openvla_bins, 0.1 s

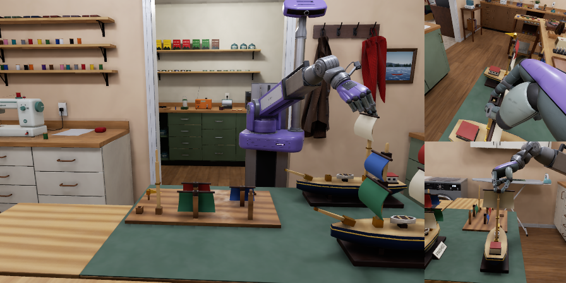R 521 -91 949, 53 84 10, -7 16 -99, 0, tips 15 37 121, 16 63 122, 7 33 70, -8 29 64, -17 31 56. Base. Camera 406, 0 -98 -20

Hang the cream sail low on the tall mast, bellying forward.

128 130 128 128 128 128 0 128 128 128 128 128 128 128 128 128 128 128 128 128 128 128 128 128 128
